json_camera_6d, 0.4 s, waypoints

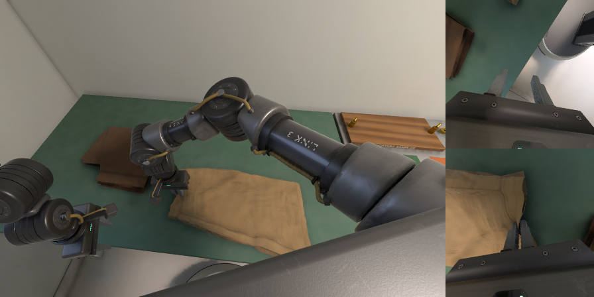R -156 159 724, 10 60 79, -99 3 11, 6. L -316 236 548, 6 50 87, 20 85 -50, 50. Base. Head -14 53. Camera 692, 0 -60 -80
{"right": {"position": [-0.156, 0.159, 0.724], "rotation": [-0.041, 0.798, -0.601, -0.994, 0.029, 0.107], "gripper": 0.006}, "left": {"position": [-0.316, 0.236, 0.548], "rotation": [0.978, -0.202, 0.047, 0.198, 0.845, -0.497], "gripper": 0.050}, "base": [0.000, 0.000, 0.000], "head": [-0.249, 0.929]}

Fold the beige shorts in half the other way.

{"right": {"position": [-0.152, 0.155, 0.718], "rotation": [-0.041, 0.799, -0.600, -0.994, 0.029, 0.107], "gripper": 0.008}, "left": {"position": [-0.317, 0.236, 0.549], "rotation": [0.977, -0.207, 0.053, 0.207, 0.848, -0.488], "gripper": 0.050}, "base": [0.000, 0.000, 0.000], "head": [-0.249, 0.929]}
